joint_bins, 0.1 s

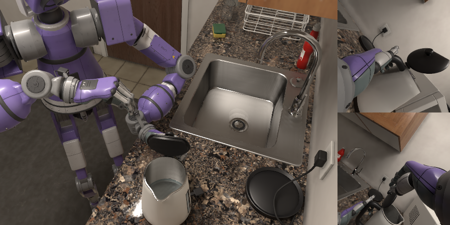R joints 94 35 -71 127 -132 39 -135, 389 122 1256, 28 58 -76, 33 69 64, 0, tips 14 41 123, 21 51 125, 4 50 125, -12 51 122. L joints 27 48 -60 119 117 76 13, 463 187 1059, 91 -39 13, -40 -92 0, 0, tips 65 -95 79, 22 -68 98, 5 -70 103, -13 -66 98. Torso joints 518. Camera 918 8 1805, -63 26 -73, 40 92 -1

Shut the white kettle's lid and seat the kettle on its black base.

127 128 128 128 127 128 128 0 128 128 128 128 128 128 128 128 128 128 128 128 130 128 125 128 129 130 128 0 128 128 128 128 129 126 128 129 126 128 128 128 128
